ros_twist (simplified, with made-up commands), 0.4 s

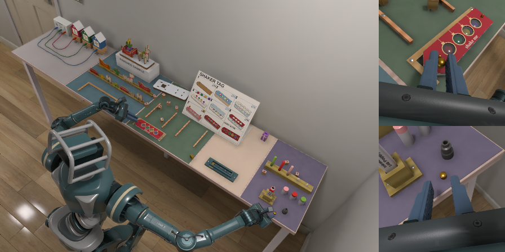R 475 -781 58, 73 -37 -57, -45 -89 0, 27. L 533 151 54, 45 -69 -58, -84 -55 0, 13. Base. Camera -359 -724 1518, 55 31 -77, 57 -82 8

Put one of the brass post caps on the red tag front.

right_twist: {linear: {x: 0.000, y: 0.000, z: 0.000}, angular: {x: 0.00, y: 0.00, z: 0.00}}
right_gripper: {position: 0.027}
left_twist: {linear: {x: 0.029, y: -0.040, z: -0.019}, angular: {x: 0.00, y: 0.00, z: 0.00}}
left_gripper: {position: 0.000}
cmd_vel: {linear: {x: 0.000, y: 0.000}, angular: {z: 0.000}}
